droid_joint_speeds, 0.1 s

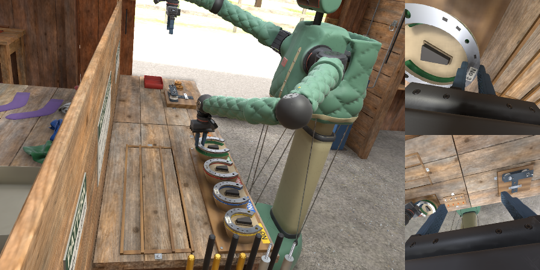R joints 111 51 -95 104 -75 98 -127, 755 -270 1370, 0 0 -100, 0 -100 0, 110. L joints 82 52 -108 121 -108 72 -8, 616 208 937, 0 0 -100, 99 17 0, 21. Torso joints 826. Base. Camera 977 1530 1664, -24 -86 -44, -97 19 15

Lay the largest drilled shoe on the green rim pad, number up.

[0.00, 0.00, 0.00, 0.00, 0.00, 0.00, 0.00, 0.00, -0.04, -0.03, -0.06, -0.04, -0.06, -0.07, 0.01, 1.00, 0.003, 0.000, 0.000, 0.00]
